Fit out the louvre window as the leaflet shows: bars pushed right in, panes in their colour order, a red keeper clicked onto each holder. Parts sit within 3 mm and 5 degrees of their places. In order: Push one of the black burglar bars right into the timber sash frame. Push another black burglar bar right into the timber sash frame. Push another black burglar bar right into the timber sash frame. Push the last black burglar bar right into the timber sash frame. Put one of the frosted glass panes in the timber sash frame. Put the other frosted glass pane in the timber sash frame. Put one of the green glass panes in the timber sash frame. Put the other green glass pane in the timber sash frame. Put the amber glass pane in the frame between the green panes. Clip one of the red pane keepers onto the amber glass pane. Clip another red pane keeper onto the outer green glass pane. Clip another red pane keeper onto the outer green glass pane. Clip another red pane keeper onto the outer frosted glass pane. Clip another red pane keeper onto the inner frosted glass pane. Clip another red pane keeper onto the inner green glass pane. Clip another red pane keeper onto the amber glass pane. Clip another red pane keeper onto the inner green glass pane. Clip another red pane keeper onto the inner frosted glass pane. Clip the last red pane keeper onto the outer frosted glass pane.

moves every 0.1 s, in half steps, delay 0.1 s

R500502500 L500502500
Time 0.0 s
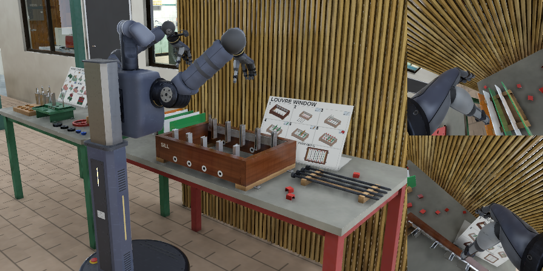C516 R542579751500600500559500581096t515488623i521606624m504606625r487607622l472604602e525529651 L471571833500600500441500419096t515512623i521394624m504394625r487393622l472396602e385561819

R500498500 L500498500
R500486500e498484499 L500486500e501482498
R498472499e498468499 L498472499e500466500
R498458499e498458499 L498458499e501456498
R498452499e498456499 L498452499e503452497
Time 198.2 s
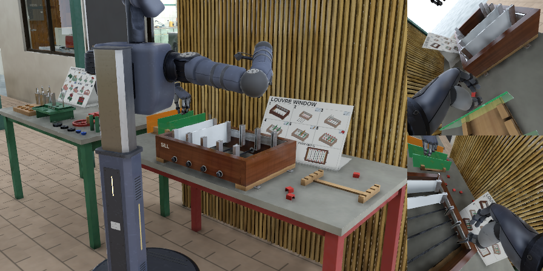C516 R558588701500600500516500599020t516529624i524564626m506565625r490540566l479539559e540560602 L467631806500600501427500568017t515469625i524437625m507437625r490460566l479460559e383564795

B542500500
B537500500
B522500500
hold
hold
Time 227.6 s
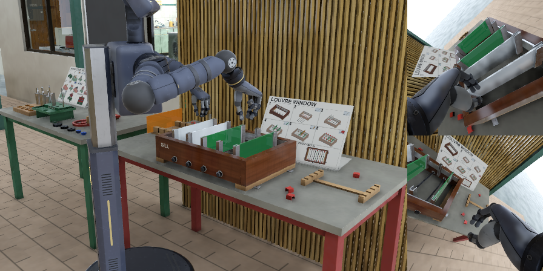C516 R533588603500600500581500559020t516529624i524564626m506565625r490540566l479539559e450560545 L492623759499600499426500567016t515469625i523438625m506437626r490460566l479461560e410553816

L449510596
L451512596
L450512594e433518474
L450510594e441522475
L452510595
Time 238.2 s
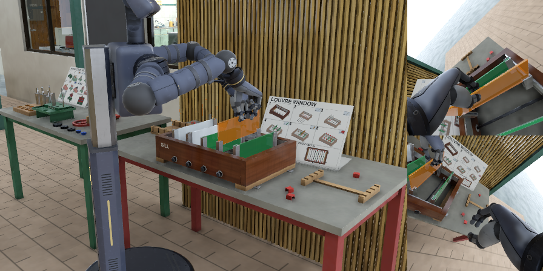C516 R533588602500600500581500559020t516529624i524564626m506565625r490540566l479539559e451561545 L536613693504600499427504569000t515461624i524446626m507446626r490458556l478459551e484550782

hold
hold
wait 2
L500500500
hold
Lt502485494i499507497r500499500
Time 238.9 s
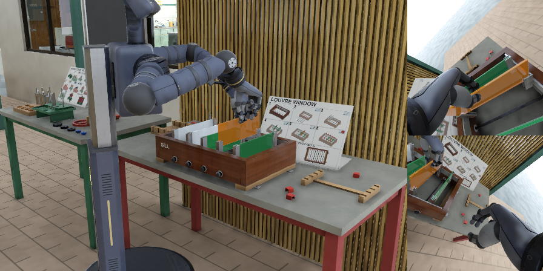C516 R533588602500600500581500559020t516529624i524564626m506565625r490540566l479539559e451561545 L536615693503600497427504569000t515461624i524446626m507446626r490458556l478459551e484551783

L498502499
L500522500
L500544500499500502500
L500558500
L500560500
L498554499e503526495
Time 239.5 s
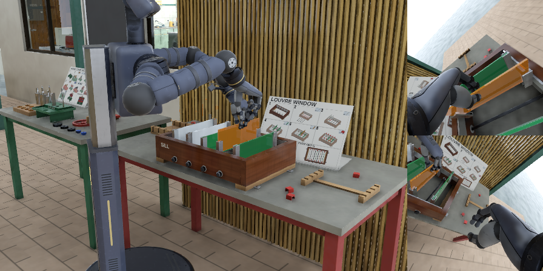C516 R533588602500600500581500559020t516529624i524564626m506565625r490540566l479539559e451561545 L536622693502600497427503569000t515461624i525446625m507446626r490457556l478459551e484557782

L498542499e503516495
L500528500
L497520501
L500510500
hold
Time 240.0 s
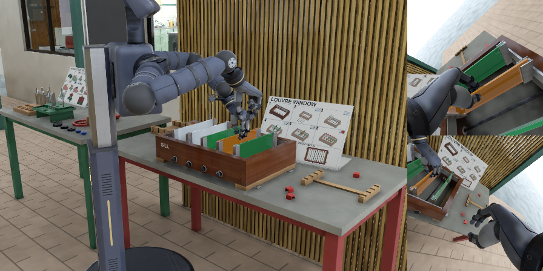C516 R533588602500600500581500559020t516529624i524564626m506565625r490540566l479539559e451561545 L536633693502600497427503569000t515461624i525446625m507446626r490457556l478459551e485563781

hold
L499504502t502489496i498505498m499506497
Lt501496499i499502499m500502499
Lt500501500i500499500m500499500
Lt500502500i501498500m500498500
Lt500503500i500497500m500497500
L500502500t500504500i500496500m500496500
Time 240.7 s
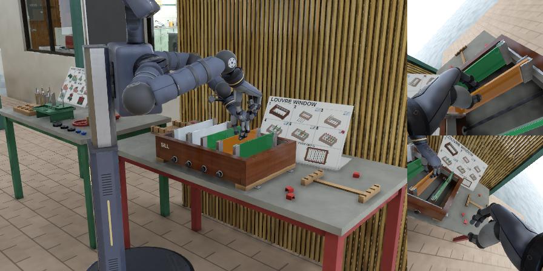C516 R533588602500600500581500559020t516529624i524564626m506565625r490540566l479539559e451561545 L536633693502600497427503569003t515463624i525445626m507445626r490457556l478459551e484563781

Lt500506500i500493500m500493500r500502503l500500503
Lt500504500i500495500r500503504l500501503
Li499497500r500501505l501502506
Lm499499500r500501503l500501504
L500498500l500500503
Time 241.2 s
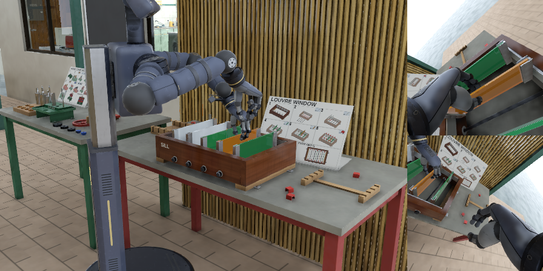C516 R533588602500600500581500559020t516529624i524564626m506565625r490540566l479539559e451561545 L536633693502600497427503569016t515469624i524438625m507437626r490459560l478460554e485563781

L500474500r500500502l500500502
L500448500r500500502
L498440499r500500502
L498448499r500500502l501500501
L500470500r500500502
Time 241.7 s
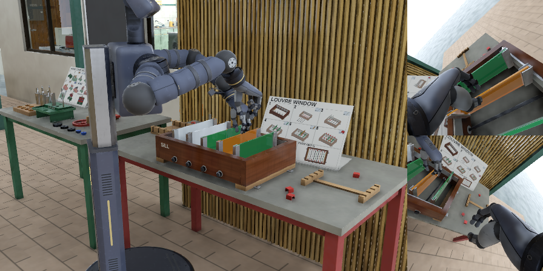C516 R533588602500600500581500559020t516529624i524564626m506565625r490540566l479539559e451561545 L536624693502600497427504569017t515469624i524438625m506437626r490460563l478460558e484558782

Lr500500502
Ll500501501
hold
Li500499500
Lt500505501i500493502m500504497
Lt499518503i498479503m499515485
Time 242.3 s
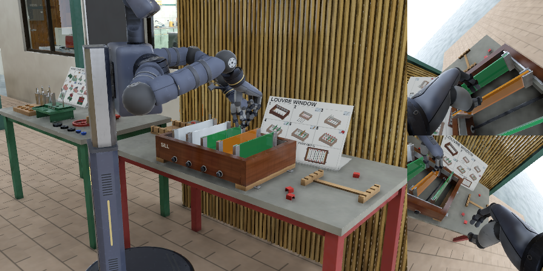C516 R533588602500600500581500559020t516529624i524564626m506565625r490540566l479539559e451561545 L536620693502600497427503569017t515469624i524437625m506437625r490460566l479461560e484555782

Lt500532501i495467500m499518468
Lt500536498i495467497m500513459
Lt500526496i494478496
Lt500514497m501501485
Li497497499m501501494
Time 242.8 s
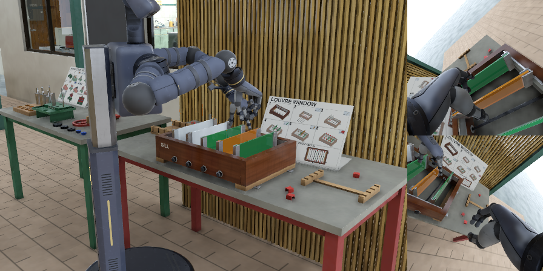C516 R533588602500600500581500559020t516529624i524564626m506565625r490540566l479539559e451561545 L536620693502600497427503569068t515510624i517396625m506456580r490460566l479461560e484555782

Lm501500495
hold
L498502504t500496501i499503501
L493502521500502500500t500488501i500511501e489486515
L484500543500506500500t500487501i500512501
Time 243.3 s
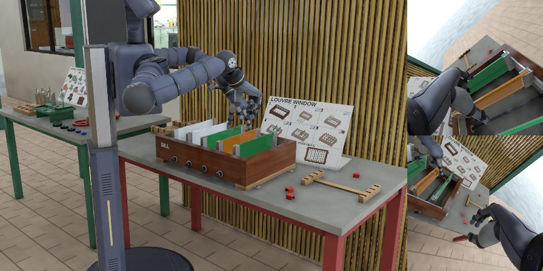C516 R533588602500600500581500559020t516529624i524564626m506565625r490540566l479539559e451561545 L536620694502600497428503569068t515510624i515397625m507456575r490460566l479461560e484555782

L475500570500510500500t500487500i500512500
L468502589502512501500t500488500i500511500
L466500599502512501500t500487500i500512500
L466500599500514500500t500486500i500512500
L466500599500514500500t500489500i500511500
